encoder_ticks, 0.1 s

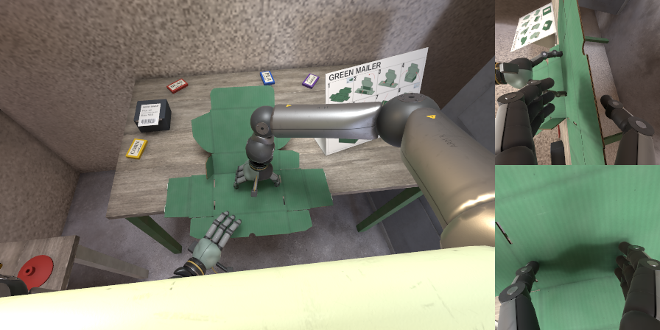R joints 69 21 -100 89 -70 -24 76, 487 -76 819, 8 -1 -100, 18 98 1, 122, tips 0 -71 145, 23 70 145, 0 68 147, -23 68 147. L joints 22 40 -114 103 60 -9 31, 337 30 815, 74 -60 -31, -23 20 -95, 72, tips 0 46 145, 23 -44 147, 0 -44 147, -23 -44 147. Torso joints 827. Base. Head -6 58. Camera 119 -6 1539, 52 -5 -85, -10 -100 0
2835,2288,911,3059,1250,1780,2917,122,0,-71,145,23,70,145,0,68,147,-23,68,147,2296,2506,749,3219,2733,1946,2400,72,0,46,145,23,-44,147,0,-44,147,-23,-44,147,827,0,0,2048,1983,2712

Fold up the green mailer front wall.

2828,2276,901,3045,1252,1767,2920,120,0,-70,145,23,67,148,0,68,147,-23,68,147,2300,2504,752,3222,2726,1939,2400,73,0,46,145,23,-44,147,0,-44,147,-23,-44,147,826,0,0,2048,1981,2712
